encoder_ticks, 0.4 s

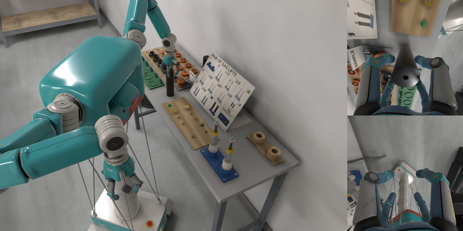R joints 86 106 -66 126 -65 95 46, 308 -402 437, 0 0 -100, -100 8 0, 62, tips 0 -38 123, 38 0 123, 0 38 123, -38 0 123. L joints 54 127 -116 126 -94 30 -78, 112 573 165, 1 0 -100, 11 -99 0, 58, tips 0 35 123, 36 0 123, 0 -36 123, -36 0 123. Torso joints 583. Base. Camera 592 -782 1120, -24 70 -67, 95 31 -1
3028,3253,1296,3483,1310,3126,2576,62,0,-38,123,38,0,123,0,38,123,-38,0,123,2658,3491,733,3477,975,2389,1158,58,0,35,123,36,0,123,0,-36,123,-36,0,123,583,0,0,2048

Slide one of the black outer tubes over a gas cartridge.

3029,3252,1296,3483,1310,3126,2577,62,0,-38,123,39,0,123,0,39,123,-38,0,123,2656,3487,731,3476,968,2385,1165,33,0,26,123,29,0,123,0,-28,123,-29,0,123,583,0,0,2048
